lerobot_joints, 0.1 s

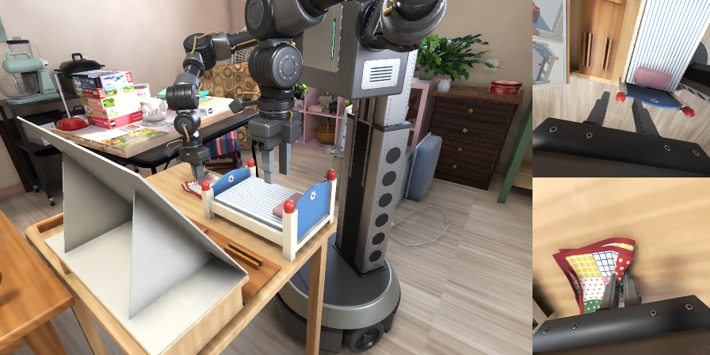R joints 81 10 -116 77 -58 1 -53, 526 -100 14, -4 8 -100, 51 -85 -9, 9. L joints 113 51 -121 129 -72 4 106, 408 338 220, 0 0 -100, -86 -51 0, 40. Torso joints 723. Base. Camera 610 848 491, -29 -84 -46, -94 34 -3
{"right_j1.pos": 80.6, "right_j2.pos": 10.4, "right_j3.pos": -116.1, "right_j4.pos": 77.5, "right_j5.pos": -57.8, "right_j6.pos": 0.6, "right_j7.pos": -52.6, "right_grip.pos": 8, "left_j1.pos": 113.5, "left_j2.pos": 51.4, "left_j3.pos": -120.6, "left_j4.pos": 129.4, "left_j5.pos": -71.9, "left_j6.pos": 3.8, "left_j7.pos": 105.7, "left_grip.pos": 37, "t1.pos": 722.8, "forward.pos": 0.0, "left.pos": 0.0, "turn_left.pos": 0.0}

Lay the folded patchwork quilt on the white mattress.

{"right_j1.pos": 81.1, "right_j2.pos": 10.5, "right_j3.pos": -115.8, "right_j4.pos": 78.7, "right_j5.pos": -58.3, "right_j6.pos": 0.2, "right_j7.pos": -51.7, "right_grip.pos": 4, "left_j1.pos": 113.5, "left_j2.pos": 51.4, "left_j3.pos": -120.6, "left_j4.pos": 129.3, "left_j5.pos": -71.9, "left_j6.pos": 3.9, "left_j7.pos": 105.6, "left_grip.pos": 37, "t1.pos": 722.5, "forward.pos": 0.0, "left.pos": 0.0, "turn_left.pos": 0.0}
